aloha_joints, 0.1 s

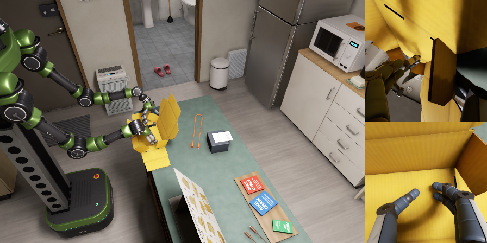R joints -2 19 87 39 -84 82, 666 -128 864, 43 0 -90, 7 -100 3, 26, tips 0 -22 146, 12 20 146, -12 21 147. L joints -4 26 70 32 -58 -134, 685 6 894, 1 -87 -50, 87 26 -43, 91, tips 0 55 145, 12 -53 147, -12 -52 146. Torso joints 613. Base. Camera 598 -1238 2064, 17 70 -69, 97 -25 -2
[-0.074, 0.454, 1.228, 0.564, -1.017, -2.340, 0.72, 0.000, 0.055, 0.145, 0.012, -0.053, 0.147, -0.012, -0.052, 0.146, -0.042, 0.324, 1.519, 0.687, -1.459, 1.428, 0.20, 0.000, -0.022, 0.146, 0.012, 0.020, 0.146, -0.012, 0.021, 0.147, 0.613, 0.000, 0.000, 0.000]

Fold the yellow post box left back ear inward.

[-0.115, 0.377, 1.352, 0.468, -0.934, -2.400, 0.71, 0.000, 0.054, 0.146, 0.012, -0.054, 0.147, -0.012, -0.052, 0.146, -0.031, 0.320, 1.477, 0.715, -1.437, 1.399, 0.27, 0.000, -0.022, 0.146, 0.012, 0.021, 0.147, -0.012, 0.036, 0.151, 0.612, 0.000, 0.000, 0.000]
